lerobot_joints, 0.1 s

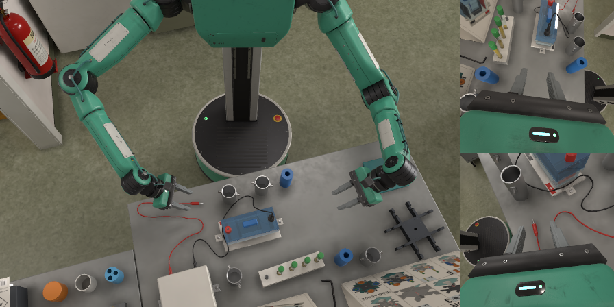R joints 70 47 -91 82 -58 50 -71, 650 -193 72, 5 69 -72, 100 -8 0, 50. L joints 42 35 -16 80 81 -92 123, 687 301 187, 18 -67 -72, -97 -26 0, 40. Torso joints 758. Camera 1096 -9 1361, -44 -2 -90, -1 100 -2
{"right_j1.pos": 69.7, "right_j2.pos": 47.1, "right_j3.pos": -90.6, "right_j4.pos": 81.5, "right_j5.pos": -58.3, "right_j6.pos": 49.7, "right_j7.pos": -71.5, "right_grip.pos": 45, "left_j1.pos": 41.5, "left_j2.pos": 35.4, "left_j3.pos": -16.4, "left_j4.pos": 80.5, "left_j5.pos": 81.1, "left_j6.pos": -92.2, "left_j7.pos": 122.8, "left_grip.pos": 37, "t1.pos": 757.6}

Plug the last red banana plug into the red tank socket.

{"right_j1.pos": 68.4, "right_j2.pos": 46.6, "right_j3.pos": -90.2, "right_j4.pos": 81.1, "right_j5.pos": -57.8, "right_j6.pos": 51.8, "right_j7.pos": -75.4, "right_grip.pos": 45, "left_j1.pos": 41.5, "left_j2.pos": 35.4, "left_j3.pos": -16.4, "left_j4.pos": 80.4, "left_j5.pos": 81.1, "left_j6.pos": -92.2, "left_j7.pos": 122.8, "left_grip.pos": 37, "t1.pos": 757.6}
